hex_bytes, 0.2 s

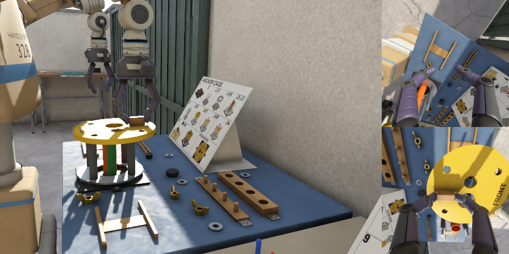R -126 161 725, 1 100 0, -93 1 -37, 29, tips 0 -22 145, 0 23 146. L -329 146 1130, 0 100 0, 61 0 79, 38, tips 0 28 146, 0 -27 146. Base. Camera 367, 1 24 97, 100 -3 0

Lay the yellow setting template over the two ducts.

5F77F779E800800800E2D800800800800800800803803802800800800B2C800800800800800800800800800
